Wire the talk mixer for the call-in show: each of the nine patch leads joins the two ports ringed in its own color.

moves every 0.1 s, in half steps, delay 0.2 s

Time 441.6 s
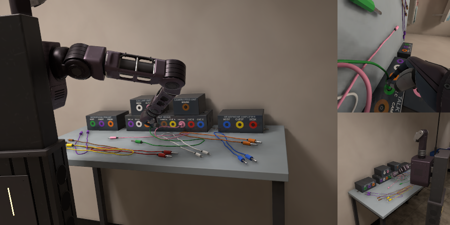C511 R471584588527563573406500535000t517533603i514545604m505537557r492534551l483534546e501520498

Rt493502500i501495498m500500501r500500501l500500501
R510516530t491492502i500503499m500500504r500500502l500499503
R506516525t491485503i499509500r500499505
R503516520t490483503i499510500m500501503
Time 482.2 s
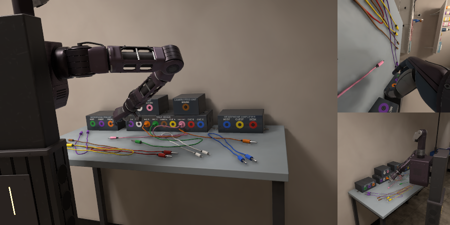C511 R433580579491571570401500486024t512514605i513565605m506536562r492533555l482533550e498507517

R466504488497480500500
R482502493
hold
hold
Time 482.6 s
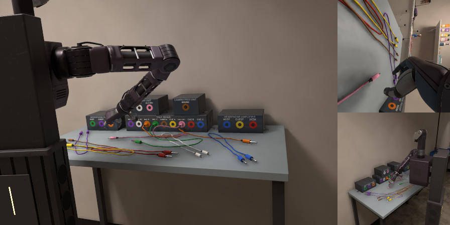C511 R425581576481573566404500472024t512514605i513565605m506536562r492533555l482533550e495506523

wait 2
R498512504497498500500
R496528508497496500500
R496542511
R494548509500496500500
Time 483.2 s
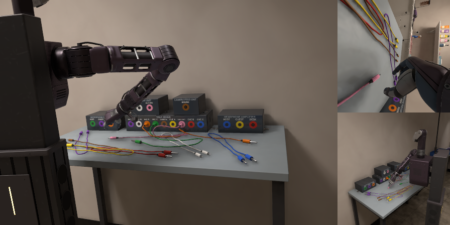C511 R424585577480573565405500470024t512514605i513565605m506536562r492533555l482533550e495508524

R496544505
R498534501
R499520498500506500500
R497508500500512500500
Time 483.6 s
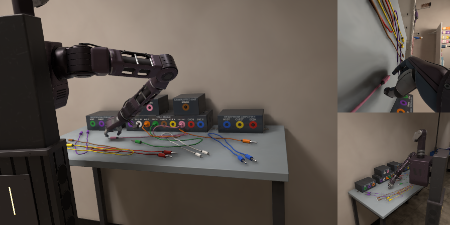C511 R424592578478573564405500469024t512514605i513565605m506536562r492533555l482533550e493516525

R496502501500524500500
R496500501500532500500
R494500499500538500500
R494498499502540499500
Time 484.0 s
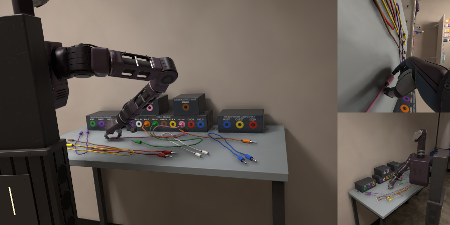C511 R424594579488574567401499483024t512514605i513565605m506536562r492533555l482533550e493518524

R496498501502540499500e497510502
R497498502500538500500
R494500502500538500500
R496500501500540500500
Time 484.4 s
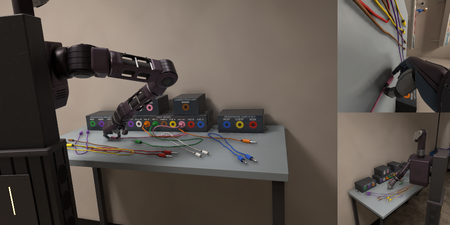C511 R424593579507573568401500511025t512513605i513565605m506536562r492533555l482533550e492521525

R496498501500540500500
R497498502500540500500
R495500504500538500500
R497500502500536500500e478522521
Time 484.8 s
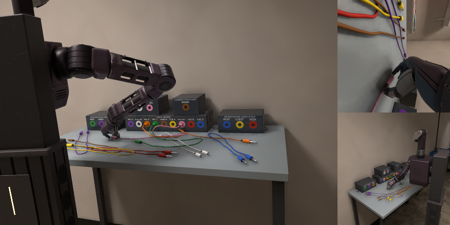C511 R424593579526574562408500538025t512513605i513565605m506536562r492533555l482533550e490526527

R497498500502526499500
R497492500
R499484498500492500500
R502478499500478500500t501506500i500495500
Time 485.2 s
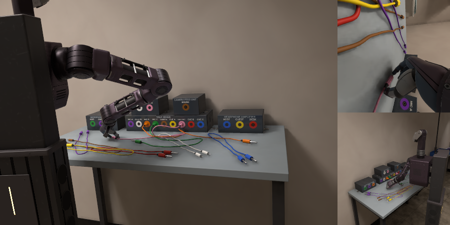C511 R424593579536574557416499554025t512513605i513565605m506536562r492533555l482533550e486529530

R500474497502472499500
R500474497502470499500t500506500i500495500
R502480499503468498500t500502500
R502488499504464499500t500505499i500495499
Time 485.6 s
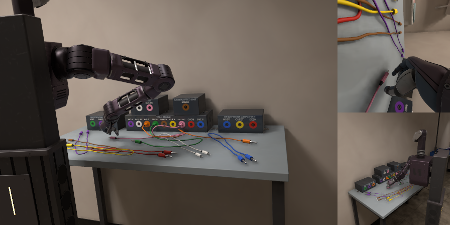C511 R424588579526573563408500539017t513519605i513561605m506536562r492533555l482533550e491523527

R502490499504460499500t500502500i500497500
R503490498504460499500t500504499i500496499
R503490498504462499500t500499500i500502500
R502492499504462499500t500504499i500497499
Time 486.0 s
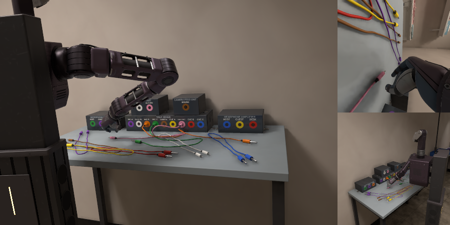C511 R424586579509571570401499513012t513522604i513557605m506536562r492533555l482533550e494518522

R503492500504460499500t500498501i500502501
R503492500503460500500t500503500i500497500
R503490500503462500500t501507499i501493499m500500498r500500498l500500498
R503492498503462500500t500499500i500501500m499500500r500501500l500499500
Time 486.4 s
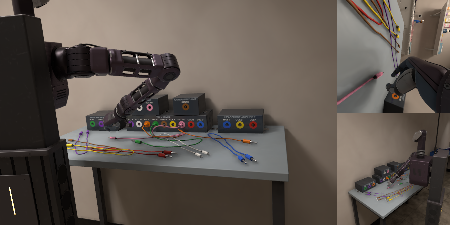C511 R425584579489569572401500485011t513523604i513557605m506536562r492533555l482533550e496514521

R503492498506460501500i500503501r500500501l500500501
R504494499504462502500
R506496498504462502500
R508498497503462500500
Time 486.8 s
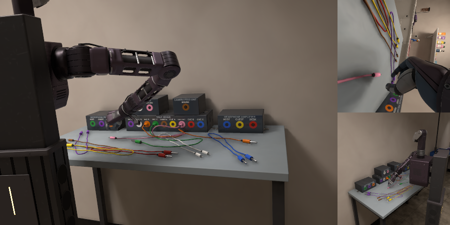C511 R425582579469566568409500459011t513523604i513557605m505536562r492534556l482533550e496513521

R506500495504462502500
R506500495504462502500i499500500
R506500495501468502500
R503498498501476502500
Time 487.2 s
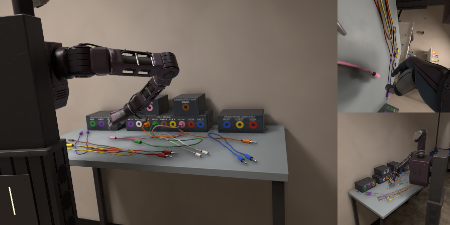C511 R427582578451564559423500436012t513522604i513557606m505536562r492534556l482533550e494514524

hold
R499500498500496500500
hold
hold
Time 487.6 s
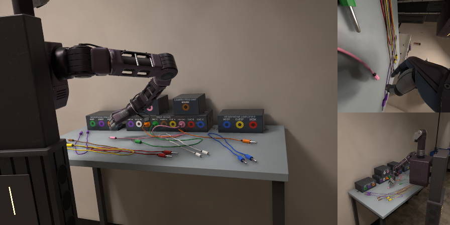C511 R427582577444563554431500428012t513522604i513557606m505536562r492534556l482533550e493514526

hold
R496510501500498500500
R492520503500492500500
R489536506502488499500
R490546507502486499500
R491544504500488500500
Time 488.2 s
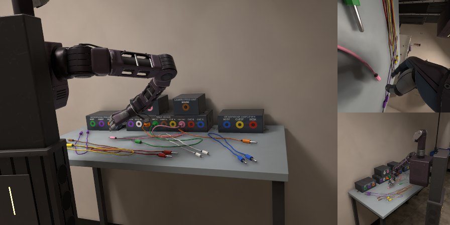C511 R426585578442563552433500426012t513522604i513557606m505536562r492534556l482533550e491517529

R494536502500492500500
R497524500
R499514498
hold
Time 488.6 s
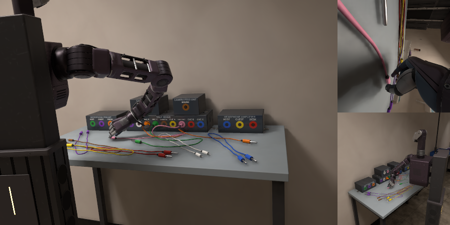C511 R425594579438563547439500421012t513522604i513557606m505536562r492534556l482533550e487522533

hold
Rt501505500i501494500
hold
Ri501493500
